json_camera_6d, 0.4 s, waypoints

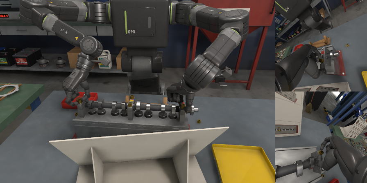R -227 47 770, 3 86 51, -68 39 -62, 11, tips 19 27 107, 21 61 108, 7 45 62, -10 43 55, -22 42 51. L 162 62 723, 3 86 50, 29 47 -83, 10, tips 18 -28 107, 19 -62 108, 6 -45 64, -10 -43 56, -22 -42 51. Base. Camera 582, -2 -86 -50
{"right": {"position": [-0.227, 0.047, 0.770], "rotation": [0.732, 0.332, -0.595, -0.681, 0.389, -0.621], "gripper": 0.011, "thumb": [0.019, 0.027, 0.107], "index": [0.021, 0.061, 0.108], "middle": [0.007, 0.045, 0.062], "ring": [-0.010, 0.043, 0.055], "little": [-0.022, 0.042, 0.051]}, "left": {"position": [0.162, 0.062, 0.723], "rotation": [0.955, -0.173, 0.240, 0.294, 0.473, -0.830], "gripper": 0.010, "thumb": [0.018, -0.028, 0.107], "index": [0.019, -0.062, 0.108], "middle": [0.006, -0.045, 0.064], "ring": [-0.010, -0.043, 0.056], "little": [-0.022, -0.042, 0.051]}, "base": [0.000, 0.000, 0.000]}

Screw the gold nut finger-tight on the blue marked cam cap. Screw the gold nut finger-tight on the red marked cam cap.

{"right": {"position": [-0.227, 0.047, 0.768], "rotation": [0.985, -0.108, 0.131, 0.168, 0.503, -0.848], "gripper": 0.010, "thumb": [0.018, 0.029, 0.107], "index": [0.019, 0.064, 0.108], "middle": [0.006, 0.044, 0.072], "ring": [-0.010, 0.040, 0.063], "little": [-0.021, 0.041, 0.056]}, "left": {"position": [0.162, 0.063, 0.720], "rotation": [0.352, -0.479, 0.804, 0.936, 0.156, -0.316], "gripper": 0.010, "thumb": [0.018, -0.029, 0.107], "index": [0.018, -0.065, 0.108], "middle": [0.006, -0.043, 0.073], "ring": [-0.010, -0.040, 0.065], "little": [-0.021, -0.040, 0.058]}, "base": [0.000, 0.000, 0.000]}
